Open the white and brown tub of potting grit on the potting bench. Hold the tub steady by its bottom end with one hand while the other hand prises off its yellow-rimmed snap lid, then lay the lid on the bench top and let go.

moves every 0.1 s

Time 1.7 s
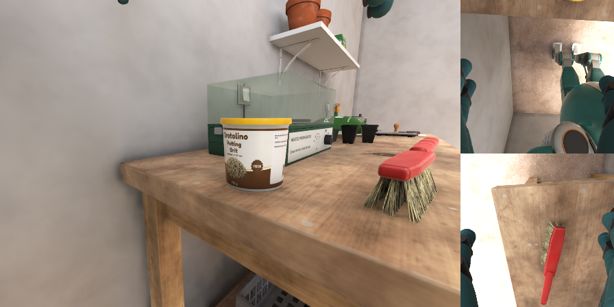C511 R543478280500600500425500566126t500425646i512574647m488574647e596434230 L472457318499600500576500434126t500575645i512426647m488426647e404419295

hold
R498501501501503502500 L503501501500499500500
R496503504501508505500 L507502503500498500500e505499504
R493505507502513510500 L511504505500497500500e508499509
R491507509504517513500 L514506507500495500500e510499511
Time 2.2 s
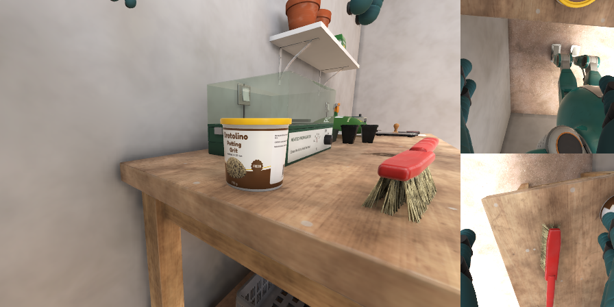C511 R541480283490599503436491576126t500425646i512574647m488574647e597436230 L475459319499600500578501437126t500575645i512426647m488426647e406419297

R489508510505520515500 L517507507500494500500e513498511
R489509510504521515500 L518507507500494500500e514499511
R489508510504521515500 L517507507500495499500e513499510
R489509510504521515500 L517507507500495499500e513499509
R489509510505521515500 L517507507500495499500e514499509
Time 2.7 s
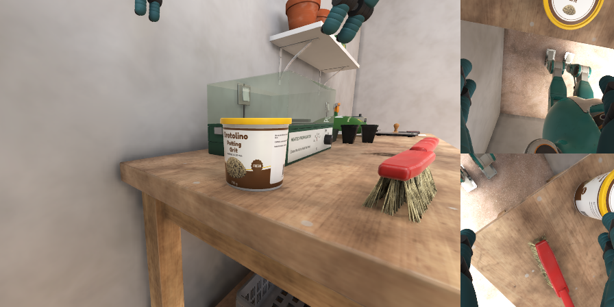C511 R535484288470594518470473592126t500425646i512574647m488574647e604442225 L484462323499600500583500445126t500575645i512426647m488426647e413418302

R489510510505520515500 L517507507500494500500e514499509
R489510510505520515500 L517508507500494500500e514499509
R489511510504521515500 L516509507500494500500e514500509
R490511510504521516500 L516509507501495499500e513501509
R490511510505521515500 L516508507501495499500e513501509
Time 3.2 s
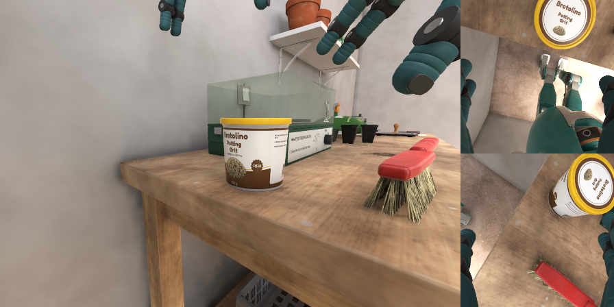C511 R528490295456579542520463591126t500425646i512574647m488574647e608447221 L493467327499600500589500455126t500575645i512426647m488426647e421417307

R490512510504521515500 L516508507500494500500e514501509
R489511510504521515500 L516510507500494500500e514502509
R489512510504521515500 L516511507500495499500e513504509
R489512510504520515500 L515510507500495499500e513504508
R490512510504521516500 L515511506500494500500e513504508
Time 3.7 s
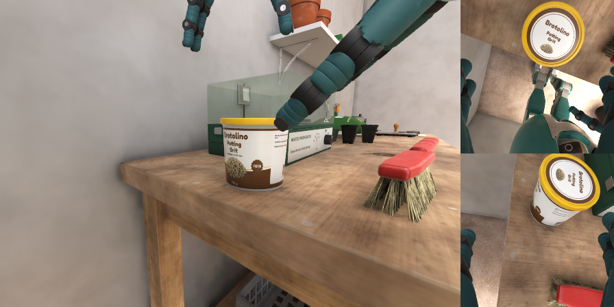C511 R522496301457563565561468572126t500425646i512574647m488574647e610452222 L502472331500600500593500464126t500575645i512426647m488426647e429418311

R490511510505521516500 L515512506500494500500e513505509
R491511511505521516500 L514513506500495500500e512506509
R491511512505522515500 L513514506500495499500e511505507
R490511512505522515500 L511515506500494499500e510504506
R490511512505521515500e478564522 L510516505500494500500e508506508
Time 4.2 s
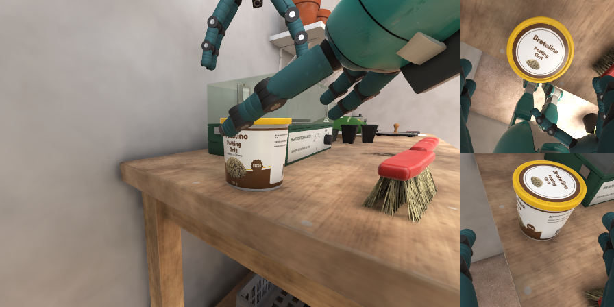C511 R517502307471546584590484540126t500425646i512574647m488574647e606476233 L509480334500600500597500474126t500575645i512426647m488426647e436421315

R492511511505519514500e474569517 L508515503500495500500e507506507
R494510509504517512500e472561512 L505514502500496500500e504504504
R495507506503513509500e476545507 L502511501501497500500e502502502
R496504504502509507500e481531504 L501507500500498500500
R498503502501505504500e488519501 L501504500500499499500
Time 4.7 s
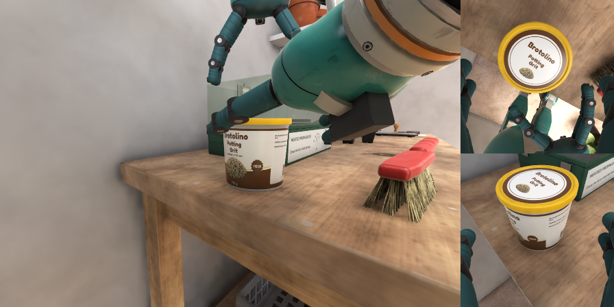C511 R514506311485538591599500516126t500425646i512574647m488574647e593503239 L511486334500600500598500480126t500575645i512426647m488426647e438423318

hold
L500500500
R500501500
hold
R500501501500501500500
R500502502t500505500i500495500m500495500 L499501500
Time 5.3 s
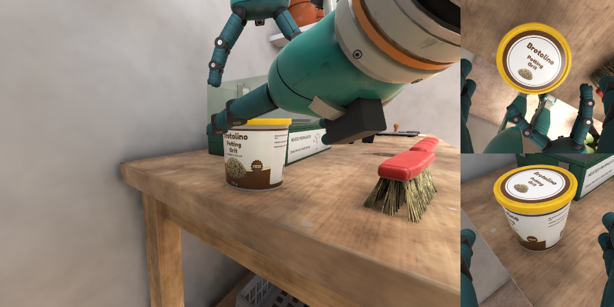C511 R514507311486537592599500515126t500425646i512574647m488573647e592506239 L511486334500600500598500480126t500575645i512426647m488426647e438423318

R499511505e495514496 L498504498
R498520510t500504500i500496500m500496500e490528492 L497507497
R497526517t500504500i500496500m500496500e484536489 L497511497500500501500
R497526522i500496500m500496500e484529492 L498513498
R496524526t500503500i500496500m500496500e487516499 L499515498
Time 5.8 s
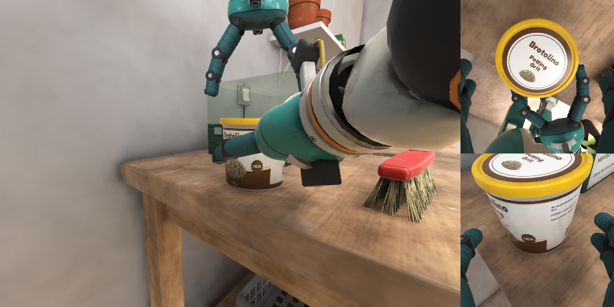C511 R513518319486538592599500515115t500433646i512565647m488565647e586518235 L510491333500600500598501480126t500575645i512426647m488426647e437424318

R495521527t500503500i500496500m500496500e489506504 L499515499
R496514525i500496500m500496500e490501507 L499511500
R496507520t500503500i500496500m500496500e492499507 L499508500
R498504513t500503499i500496499m500496499e494498506 L500506500
R498500508t500503500i500496500m500496500 L501503500
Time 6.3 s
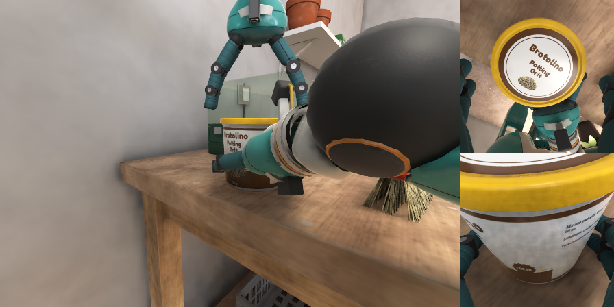C511 R511523329486537592599500515105t500437646i512559647m488559647e581519238 L509496333500600500598500480126t500575645i512426647m488426647e437425319

R500500504t500503500i500496500m500496500
Rt500503500i500495500m500495500
Rt500504500
Rt500504500i500501500m500496500
Rt500499500i500499500m500499500 L499501500
Rt500506501i500494501m500495501 L499506499
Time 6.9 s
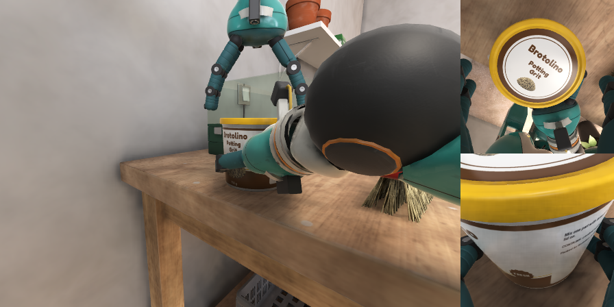C511 R511523331486537592599500515097t500441646i512556647m488555647e581519239 L509496333500600500598500480126t500575645i512426647m488426647e437425319

Rt500513501i500489501m500490501 L500511499
Rt500517501i500487501m500487501 L500514500
L500514500500499499500
Rt500517500i500486500m500486500 L500511500
L500508500
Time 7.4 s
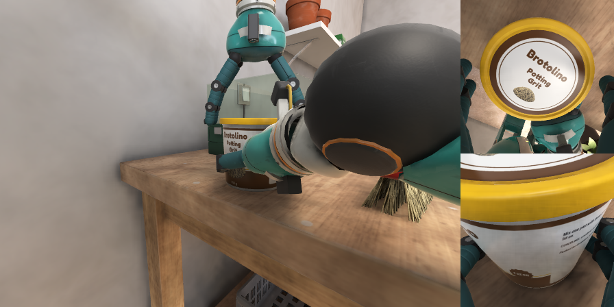C511 R511523330486537592599500515092t500444646i512553647m488552647e581519239 L509503333500600500598500481126t500575645i512426647m488426647e437426320

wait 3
Lt500495500i500505500m500505500
hold
Lt500495500i500505500m500505500
Lt500496500i500504500m500504500
Lt500496500i500505500m500505500
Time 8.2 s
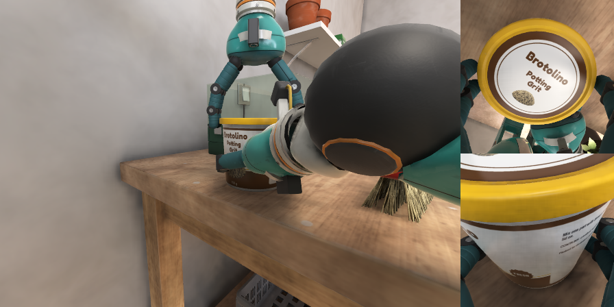C511 R511523330486537592599500515091t500444646i512552647m488552647e581519239 L509504333500600500598500481117t500568646i512434647m488434647e438427321

Li500504500m500504500
Lt500497500i500504500m500504500
Lt500497500i500499500m500499500
Lt500496501i500504501m500504501
Lt500485503i500514502m500514502
Lt500474503i500523503m500523503
Lt500472502i500524502m500524502
L500500500500500501500t500471501i500524502m500524502
L501499500500500502500
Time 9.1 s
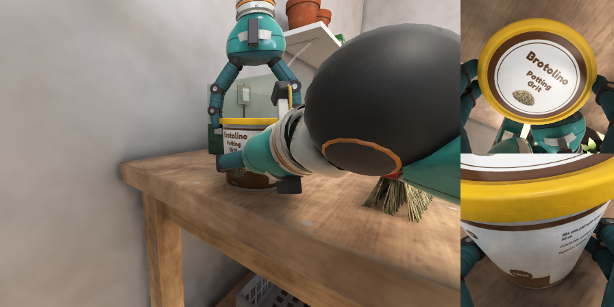C511 R511523331486537592599500515091t500444646i512552647m488552647e581519239 L509504333500600500598500481109t500564646i512437647m488437647e438427321

L501498500500500503500m500524502e506502502
L501498500501500504500e507503503
L500497500501500505500e508501502
L500496500501501506500
Rt500519500i500485500m500486500 L501496500501500506500e512499500
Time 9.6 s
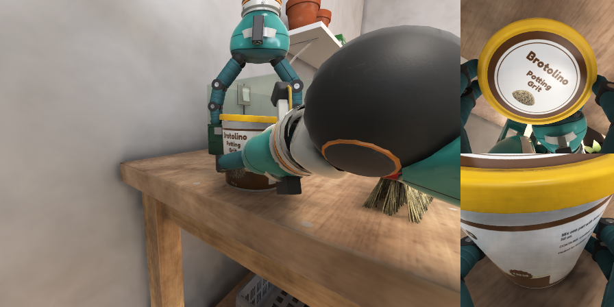C511 R511524330486537592599500515091t500443646i512552647m488552647e581519238 L509503333494600501598506481109t500564646i512437647m488437647e441427321

L502496499501500506500e512501501
L501494500501500506500e510501501
L500491501501500505500e507500500
L500488502e502501501
L499487505e497504503
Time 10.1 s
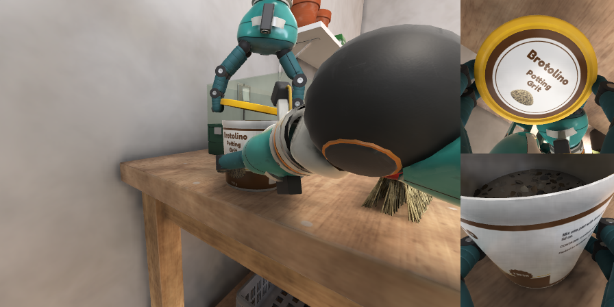C511 R511524330486537592599500515091t500444646i512552647m488552647e581519239 L510499333485599502597515481108t500563646i512438647m488439647e445428322

L498488507500500499500
L499493505
hold
L500500500
hold
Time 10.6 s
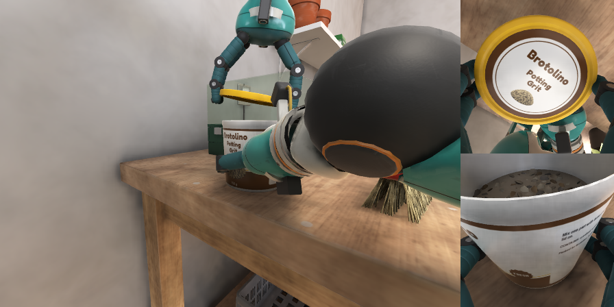C511 R511524330486537592599500515091t500444646i512552647m488552647e581519239 L509495335486599502597514481108t500563646i512438647m488439647e444428322

hold
hold
hold
hold
hold
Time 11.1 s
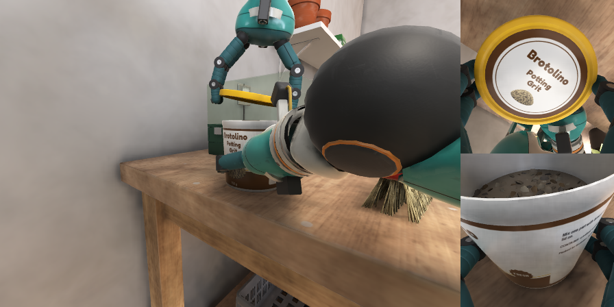C511 R511524330486537592599500515091t500444646i512552647m488552647e581519239 L509495335486599502597514481108t500563646i512438647m488439647e444428322

hold
hold
hold
hold
hold
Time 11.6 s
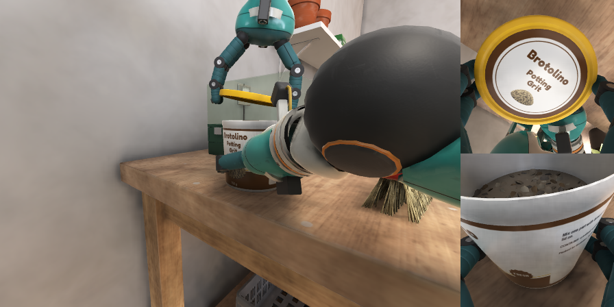C511 R511524330486537592599500515091t500444646i512552647m488552647e581519239 L509495335486599502597514481108t500563646i512438647m488439647e444428322

hold
hold
hold
hold
hold
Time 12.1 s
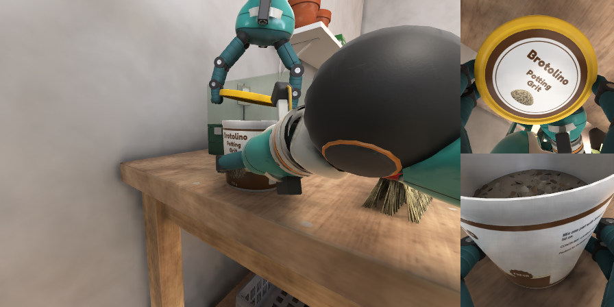C511 R511524330486537592599500515091t500444646i512552647m488552647e581519239 L509495335486599502597514481108t500563646i512438647m488439647e444428322

hold
hold
hold
hold
hold
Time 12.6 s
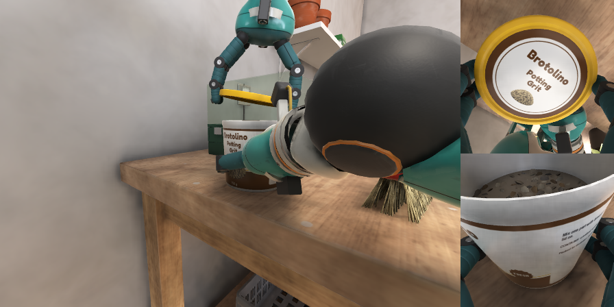C511 R511524330486537592599500515091t500444646i512552647m488552647e581519239 L509495335486599502597514481108t500563646i512438647m488439647e444428322

hold
hold
hold
hold
hold
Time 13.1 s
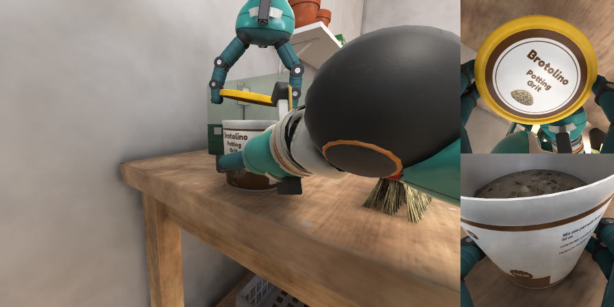C511 R511524330486537592599500515091t500444646i512552647m488552647e581519239 L509495335486599502597514481108t500563646i512438647m488439647e444428322

hold
hold
hold
hold
hold
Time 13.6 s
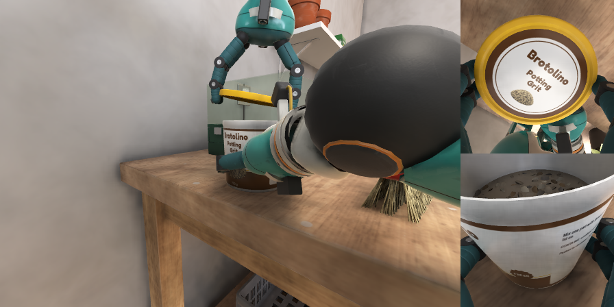C511 R511524330486537592599500515091t500444646i512552647m488552647e581519238 L509495335486599502597514481108t500563646i512438647m488439647e444428322

hold
hold
hold
hold
hold
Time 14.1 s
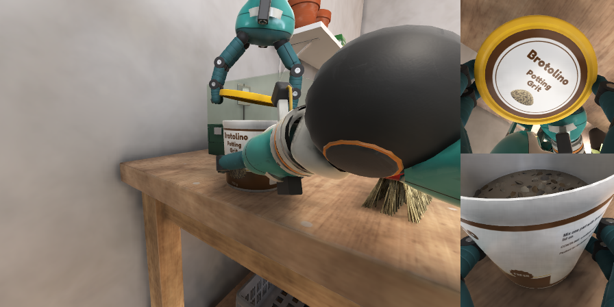C511 R511524330486537592599500515091t500444646i512552647m488552647e581519238 L509495335486599502597514481108t500563646i512438647m488439647e444428322

hold
hold
hold
hold
hold
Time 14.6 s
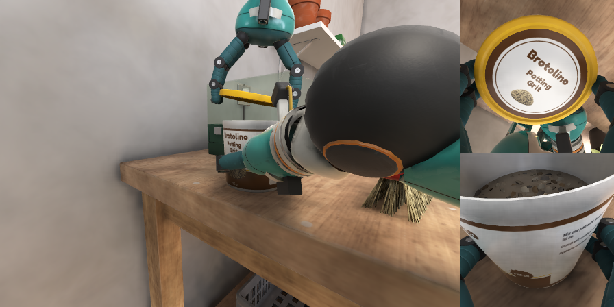C511 R511524330486537592599500515091t500444646i512552647m488552647e581519238 L509495335486599502597514481108t500563646i512438647m488439647e444428322

hold
hold
hold
hold
hold
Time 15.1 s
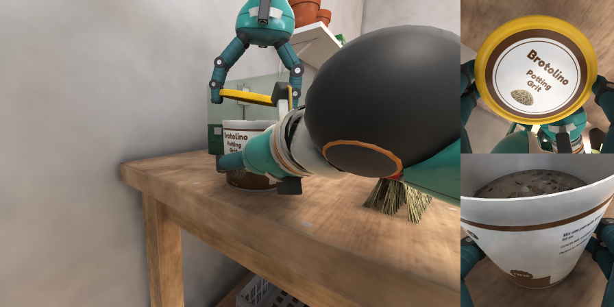C511 R511524330486537592599500515091t500444646i512552647m488552647e581519238 L509495335486599502597514481108t500563646i512438647m488439647e444428322

hold
hold
hold
hold
hold
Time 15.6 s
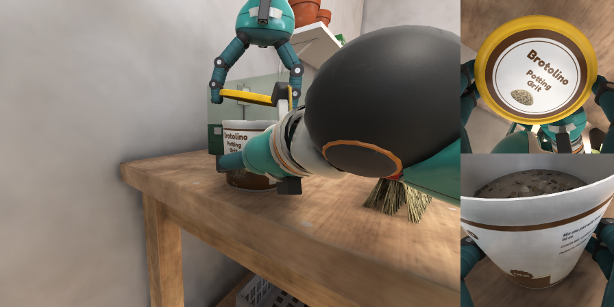C511 R511524330486537592599500515091t500444646i512552647m488552647e581519239 L509495335486599502597514481108t500563646i512438647m488439647e444428322

hold
hold
hold
hold
hold
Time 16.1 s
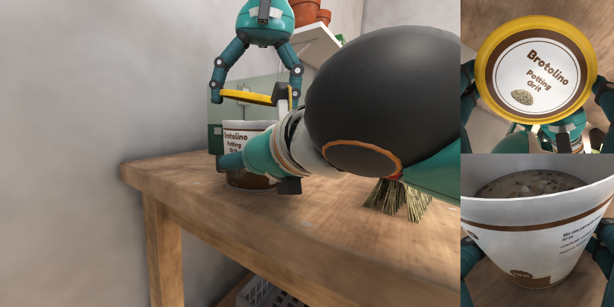C511 R511524330486537592599500515091t500444646i512552647m488552647e581519239 L509495335486599502597514481108t500563646i512438647m488439647e444428322

hold
hold
hold
hold
hold
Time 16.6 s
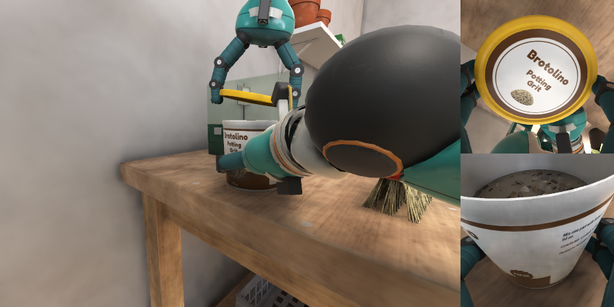C511 R511524330486537592599500515091t500444646i512552647m488552647e581519238 L509495335486599502597514481108t500563646i512438647m488439647e444428322

hold
hold
hold
hold
hold
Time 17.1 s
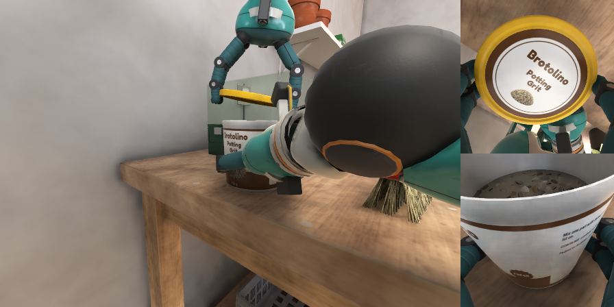C511 R511524330486537592599500515091t500444646i512552647m488552647e581519239 L509495335486599502597514481108t500563646i512438647m488439647e444428322

hold
hold
hold
hold
hold
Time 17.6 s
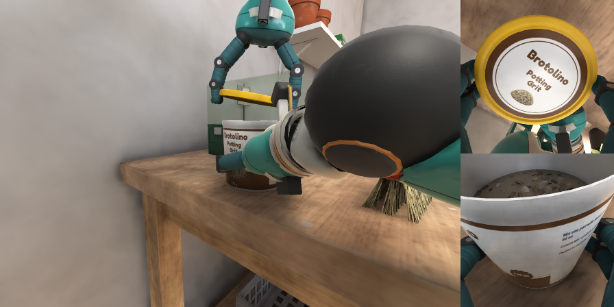C511 R511524330486537592599500515091t500444646i512552647m488552647e581519239 L509495335486599502597514481108t500563646i512438647m488439647e444428322

hold
hold
hold
hold
Li500524502m500521502
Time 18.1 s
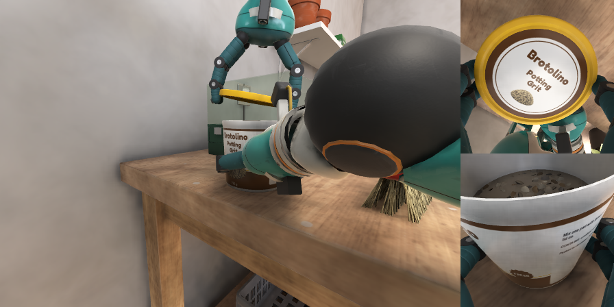C511 R511524330486537592599500515091t500444646i512552647m488552647e581519238 L509495335486599502597514481108t500563646i512438647m488439647e444428322

hold
hold
Rt500517501i500487500m500487500 L492497511500500498500
Rt500505503i500498502m500499502 L483494523499500497500
Rt500491503i500513502m500514502 L475494534499500496500
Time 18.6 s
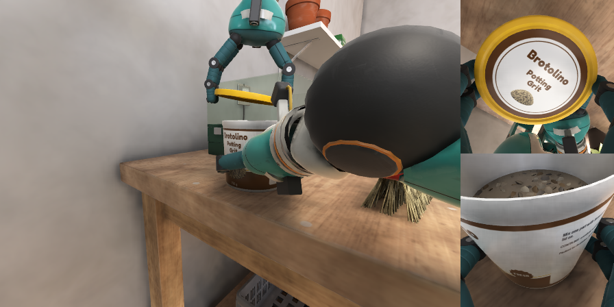C511 R511524330486537592599500515092t500444646i512553647m488553647e581519239 L506494340489599502598512481108t500563646i512438647m488439647e439429323

R499500501t500482500i500519500m500517501 L471497540499500495500
Rt500482498i500518498m500518498 L467504541499500494500
Rt500489497i500510498 L465512538500501495500
Rt500497499 L467525529500501496500
R501500498 L472536520500500496500
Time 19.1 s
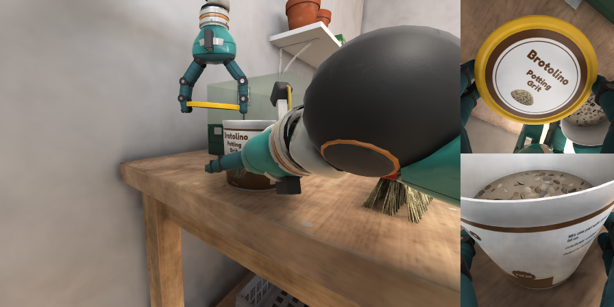C511 R511524331486537592599500515126t500425646i512574647m488574647e581519239 L489499359498600500598502480108t500563646i512438647m488439647e424437325

R502499492e499509494 L480545510e480520503
R503497484e498516489 L485549502
R504493476500501500500 L491544497500500500500
R506488470 L495534496
R506481466 L497524498
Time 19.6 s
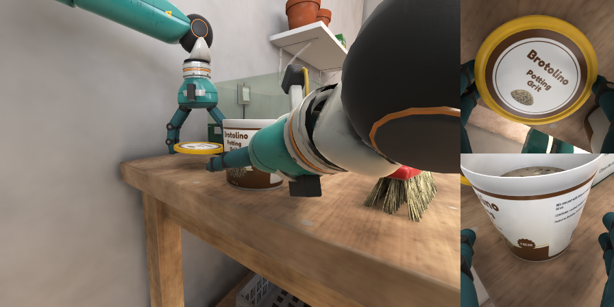C511 R513520321487537592599500514126t500425646i512574647m488574647e582524234 L482521361500600500598500480108t500563646i512438647m488439647e418444326

R506477464e511495494 L498517498
R505475468e510491499 L500511499
R504475476 L500507500
R502480484
R501485490
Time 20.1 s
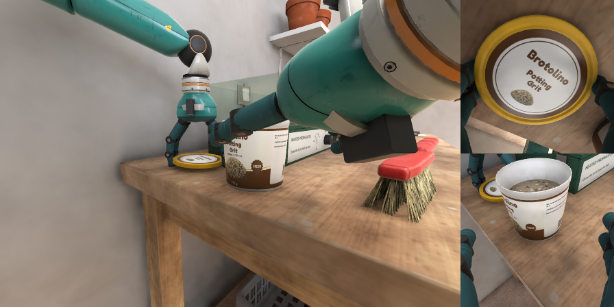C511 R515508306487537592599500514126t500425646i512574647m488574647e586521233 L481527360500600500598500480108t500563646i512438647m488439647e418445327

R500492495
L500501500
hold
R500500500
Lt500478502i500518502m500516502
Lt500493501i500506501m500505501
Lt500501500i500499500m500499500
Lt500502500i500498500m500498500
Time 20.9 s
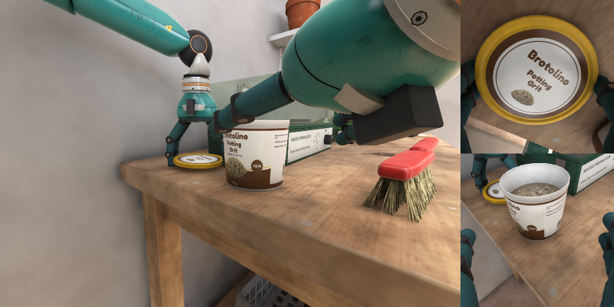C511 R515506304487537592599500514126t500425646i512574647m488574647e586520234 L481527360500600500598500480110t500565646i512437647m488438647e419445327

Lt500502500i500497500m500497500
Lt500503500i500496500m500496500
Lt500509500i500491500m500490500
Lt500508500m500488499
Lm500490499
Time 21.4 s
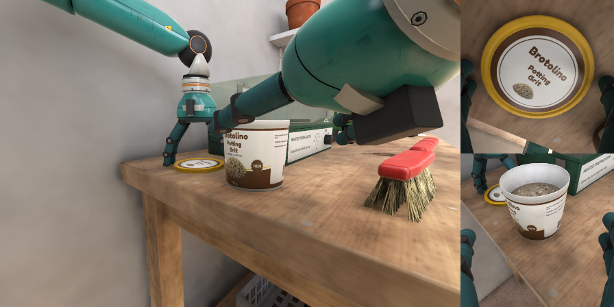C511 R515506304487537592599500514126t500425646i512574647m488574647e586520234 L481527360500600500598500480126t500574645i512427647m488427647e418445327

Lm500496499
L500499500m500502500
L500491500m500504501
L500482500
L500470500
L500462500
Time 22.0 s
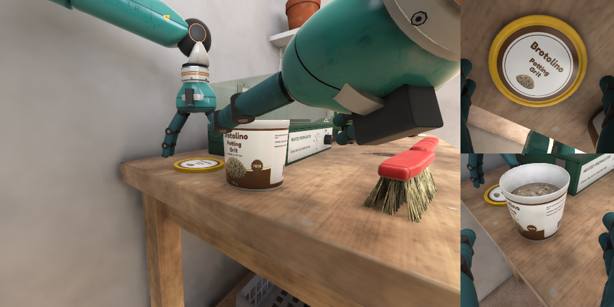C511 R515506304487537592599500514126t500425646i512574647m488574647e586520234 L481522360500600500598500480126t500576645i512426647m488426647e417444326

L500458500
L500460499
L500466499
L500475500
L500487500
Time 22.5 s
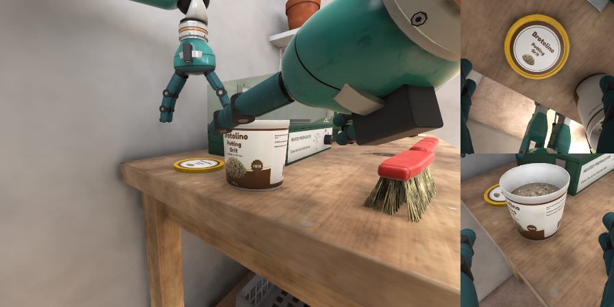C511 R515506304487537592599500514126t500425646i512574647m488574647e586520234 L481501360500600500598500480126t500576645i512426647m488426647e415442324

L500496500
hold
hold
hold
hold
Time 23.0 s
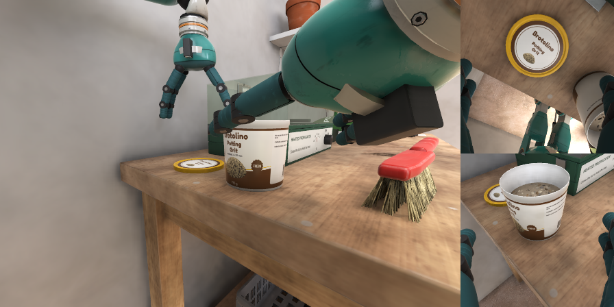C511 R515506304487537592599500514126t500425646i512574647m488574647e586520234 L481500360500600500598500480126t500576645i512426647m488426647e416441324

hold
hold
hold
